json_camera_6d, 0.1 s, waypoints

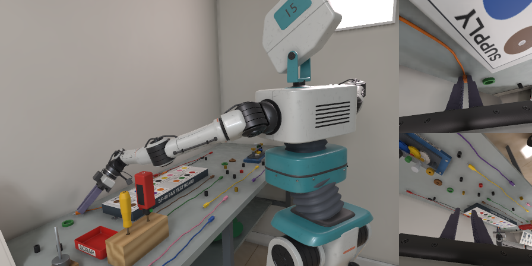R 322 -22 1507, -67 73 15, -3 17 -99, 30. L -472 306 1092, -59 78 -20, 46 12 -88, 11. Base. Camera 1324, -6 -98 -17
{"right": {"position": [0.322, -0.022, 1.507], "rotation": [0.746, 0.660, 0.087, -0.034, 0.168, -0.985], "gripper": 0.030}, "left": {"position": [-0.472, 0.306, 1.092], "rotation": [0.663, 0.610, 0.434, 0.463, 0.120, -0.878], "gripper": 0.011}, "base": [0.000, 0.000, 0.000]}

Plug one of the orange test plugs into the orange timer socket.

{"right": {"position": [0.322, -0.022, 1.507], "rotation": [0.747, 0.659, 0.087, -0.034, 0.168, -0.985], "gripper": 0.030}, "left": {"position": [-0.475, 0.291, 1.087], "rotation": [0.667, 0.604, 0.436, 0.462, 0.123, -0.878], "gripper": 0.000}, "base": [0.000, 0.000, 0.000]}
